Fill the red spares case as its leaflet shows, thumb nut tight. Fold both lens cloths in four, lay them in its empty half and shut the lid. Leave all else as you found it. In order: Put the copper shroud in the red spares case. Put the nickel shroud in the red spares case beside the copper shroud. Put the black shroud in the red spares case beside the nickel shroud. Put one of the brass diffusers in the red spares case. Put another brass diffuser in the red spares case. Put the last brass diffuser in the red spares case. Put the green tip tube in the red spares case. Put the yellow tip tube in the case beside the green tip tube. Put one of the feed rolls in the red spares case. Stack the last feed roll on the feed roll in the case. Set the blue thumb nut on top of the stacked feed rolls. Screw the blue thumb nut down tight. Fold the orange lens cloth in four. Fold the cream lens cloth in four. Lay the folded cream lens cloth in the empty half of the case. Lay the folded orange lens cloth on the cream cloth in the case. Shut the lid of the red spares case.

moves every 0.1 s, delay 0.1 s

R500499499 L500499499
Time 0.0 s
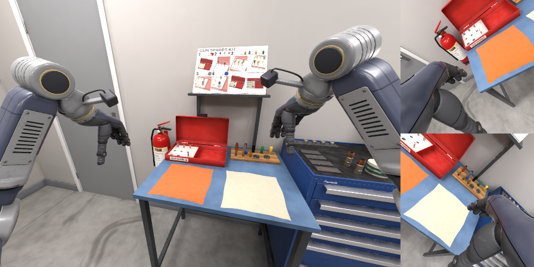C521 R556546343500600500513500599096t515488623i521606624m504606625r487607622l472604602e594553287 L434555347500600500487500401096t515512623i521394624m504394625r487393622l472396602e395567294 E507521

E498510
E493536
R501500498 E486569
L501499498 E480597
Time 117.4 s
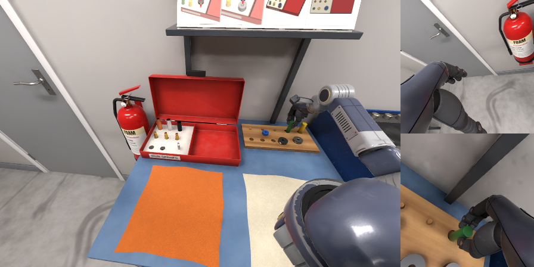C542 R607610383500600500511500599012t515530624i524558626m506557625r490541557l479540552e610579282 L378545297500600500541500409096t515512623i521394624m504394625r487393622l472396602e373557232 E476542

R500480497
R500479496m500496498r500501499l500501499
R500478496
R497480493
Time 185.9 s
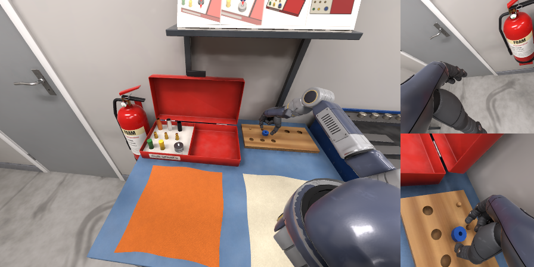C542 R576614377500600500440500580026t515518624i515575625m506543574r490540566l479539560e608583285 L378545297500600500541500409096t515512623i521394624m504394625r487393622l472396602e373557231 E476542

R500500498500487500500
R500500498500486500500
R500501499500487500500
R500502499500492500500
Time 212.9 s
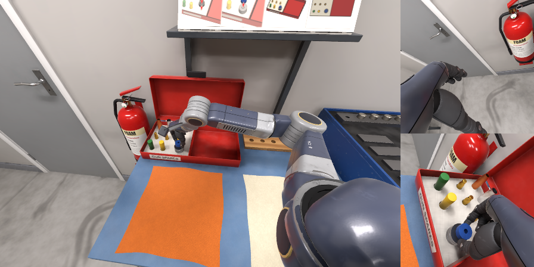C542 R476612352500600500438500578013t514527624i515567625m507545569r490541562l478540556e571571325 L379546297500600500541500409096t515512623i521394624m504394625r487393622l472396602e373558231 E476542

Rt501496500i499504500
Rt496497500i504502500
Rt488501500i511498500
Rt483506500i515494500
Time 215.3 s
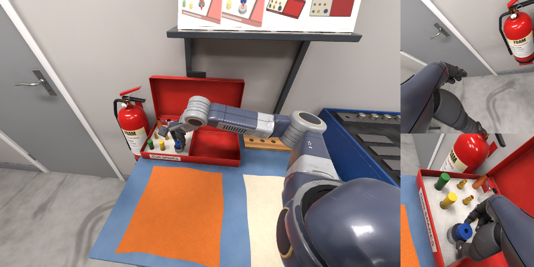C542 R476612352500600500438500578019t513523624i517570626m507545569r490541562l478540556e571572325 L379546297500600500541500409096t515512623i521394624m504394625r487393622l472396602e373558231 E476542

Rt490509499i510492499
Rt499510500i501491499
Rt506510500i495490498
Rt509510499i494490497
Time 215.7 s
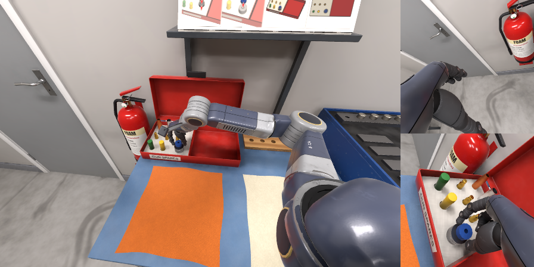C542 R476612352500600500438500578005t497533624i532561625m507545569r490541562l478540556e571571325 L379546297500600500541500409096t515512623i521394624m504394625r487393622l472396602e373558231 E476542

Rt508505500i495493498
Rt509504500i495494498
Rt509503499i494494497
Rt510504498i493495497
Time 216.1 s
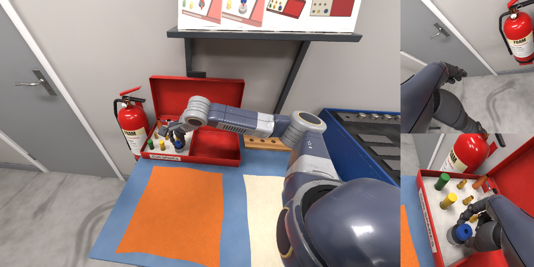C542 R476612352500600500438500578003t501535625i529560625m507545569r490541562l478540556e571572325 L379546297500600500541500409096t515512623i521394624m504394625r487393622l472396602e373558231 E476542

Rt511504498i492494497
Rt512506498i493493497
Rt511507498i493492498
Rt510509498
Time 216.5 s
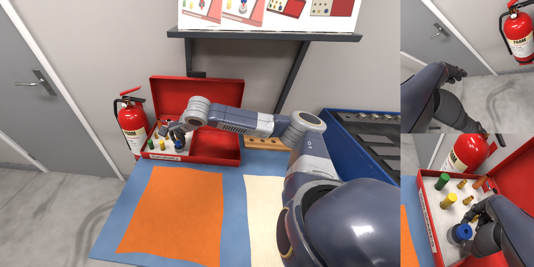C542 R476612352500600500438500578011t508529624i521565625m507545569r490541562l478540556e571572325 L379546297500600500541500409096t515512623i521394624m504394625r487393622l472396602e373558231 E476542

Rt508510497
Rt504498500i498501500
Rt502495500i498504500
Rt500495499i499504499
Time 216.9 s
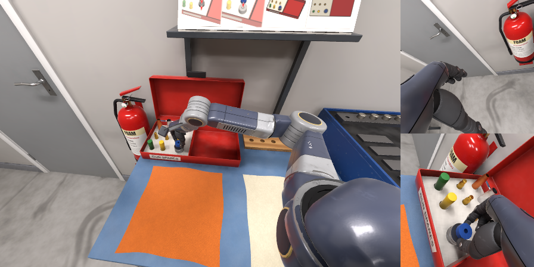C542 R476612352500600500438500578013t515527625i515567626m507545569r490541562l478540556e571572325 L379546297500600500541500409096t515512623i521394624m504394625r487393622l472396602e373558231 E476542

Rt494497499i505502499
Rt486502500i512498500
Rt483507500i516494500
Rt487509500i513492500
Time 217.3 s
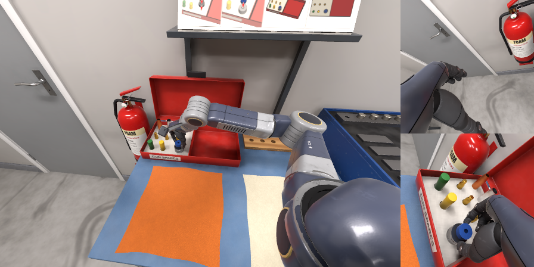C542 R476612352500600500438500578019t509523624i520570625m507545569r490541562l478540556e571572325 L379546297500600500541500409096t515512623i521394624m504394625r487393622l472396602e373558231 E476542

Rt496509500i505492499
Rt504510500i497490499
Rt508511500i494489498
Rt508506500i494492498
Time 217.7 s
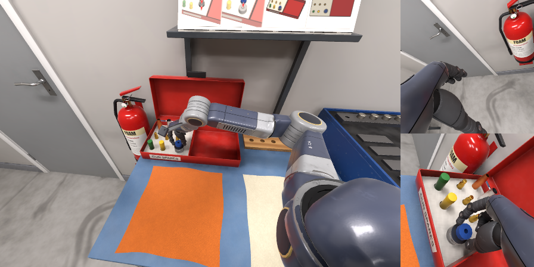C542 R476612352500600500438500578004t499534624i531561625m507545569r490541562l478540556e571571325 L379546297500600500541500409096t515512623i521394624m504394625r487393622l472396602e373558231 E476542

Rt508505500
Rt509504499i494494497
Rt510504499i493494497
Rt511504498i492494497
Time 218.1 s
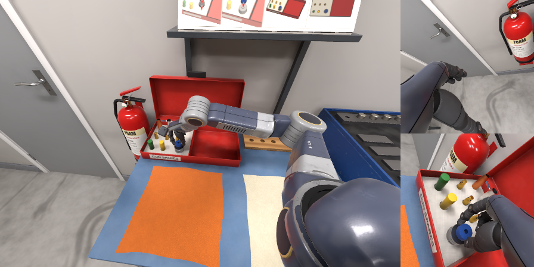C542 R476612352500600500438500578005t502533625i528562625m507545569r490541562l478540556e571572325 L379546297500600500541500409096t515512623i521394624m504394625r487393622l472396602e373558231 E476542

Rt512506498i493493497
Rt512507497i493492497
Rt511509497i494491497
Rt509510497
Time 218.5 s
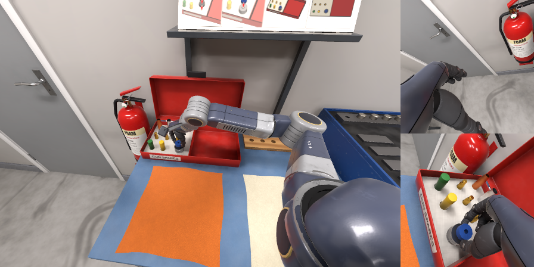C542 R476612352500600500438500578012t509528624i520566626m507545569r490541562l478540556e571572325 L379546297500600500541500409096t515512623i521394624m504394625r487393622l472396602e373558231 E476542

Rt505500500i498500500
Rt503497500i499503500
Rt502496500i500504500
Rt497497500i503502500
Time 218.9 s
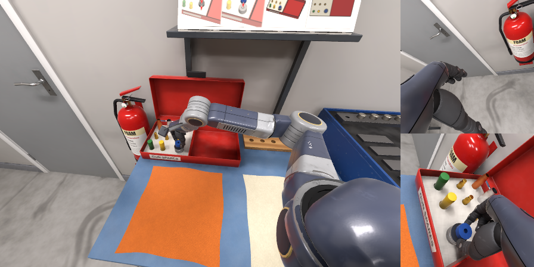C542 R476612352500600500438500578017t516525624i515569625m507545569r490541562l478540556e571572325 L379546297500600500541500409096t515512623i521394624m504394625r487393622l472396602e373558231 E476542

Rt489500500i509499500
Rt483505500i514495500
Rt484508500i515492500
Rt492509500i508492500
